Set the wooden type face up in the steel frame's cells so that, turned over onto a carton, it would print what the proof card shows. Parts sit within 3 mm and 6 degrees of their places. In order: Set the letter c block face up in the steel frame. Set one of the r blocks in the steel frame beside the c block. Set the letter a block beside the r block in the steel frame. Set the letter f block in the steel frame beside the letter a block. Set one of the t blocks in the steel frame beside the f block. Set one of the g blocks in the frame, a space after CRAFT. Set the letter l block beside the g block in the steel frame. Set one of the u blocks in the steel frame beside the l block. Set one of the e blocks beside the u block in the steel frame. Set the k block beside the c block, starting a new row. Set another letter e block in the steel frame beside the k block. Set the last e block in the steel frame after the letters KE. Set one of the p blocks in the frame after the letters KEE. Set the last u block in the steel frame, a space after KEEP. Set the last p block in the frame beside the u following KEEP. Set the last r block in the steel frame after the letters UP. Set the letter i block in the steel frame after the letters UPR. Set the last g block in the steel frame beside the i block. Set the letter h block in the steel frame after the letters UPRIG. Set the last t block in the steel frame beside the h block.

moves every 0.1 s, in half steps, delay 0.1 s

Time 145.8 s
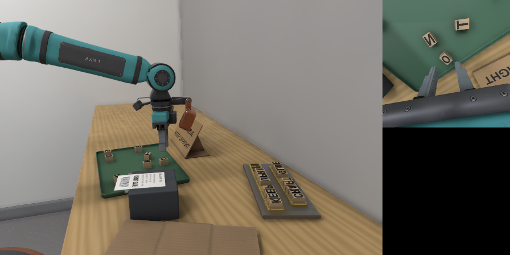C515 R473577464501600500514500599035

R356500556502592499500
R357504558501592502500
R361510556501588502500
R368516552501584501500
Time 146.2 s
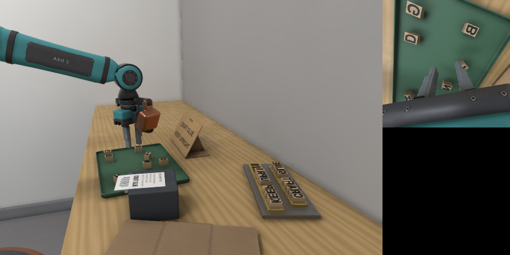C515 R446578475501600500568499573035

R388520544502570501500
R420524532501550503500
R454520519501530503500
R482510508
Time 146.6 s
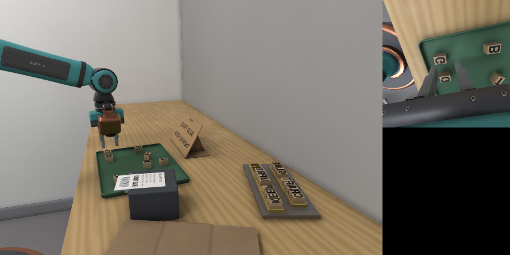C515 R425582484501600500594499534035

hold
hold
R500512500
R500522500
